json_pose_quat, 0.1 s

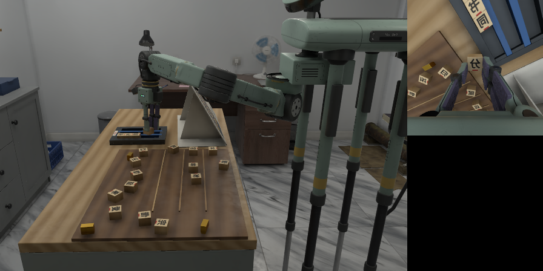R 719 -28 87, 5 7 -100, -51 -85 -8, 29. Base. Camera 519 1206 508, 0 -94 -35, -100 0 0
{"arm": {"position": [0.719, -0.028, 0.087], "rotation": [0.040, -0.963, 0.268, -0.012], "gripper": 0.029}, "base": [0.000, 0.000, 0.000]}

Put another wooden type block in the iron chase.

{"arm": {"position": [0.726, -0.043, 0.086], "rotation": [0.045, -0.981, 0.187, -0.012], "gripper": 0.019}}
